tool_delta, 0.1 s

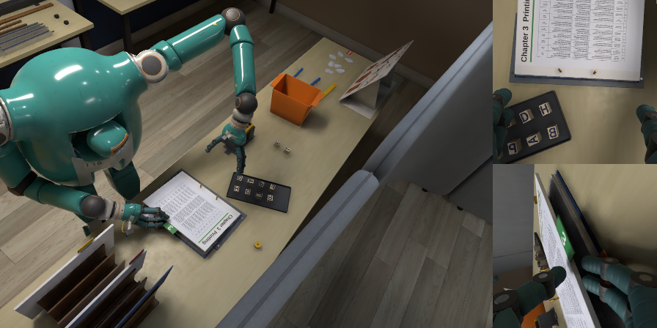R -131 1106 583, 87 47 13, -46 88 -7, 15, tips 0 -18 146, 12 15 145, -12 14 145. L 67 978 774, -21 93 -30, -81 1 59, 126, tips 0 75 145, 12 -74 147, -12 -74 147. Base. Camera 1152, 12 78 61, 99 -15 0

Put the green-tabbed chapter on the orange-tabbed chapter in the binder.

R496514480498500500505t500500500i500505502m500507502 L500500500 B500500500
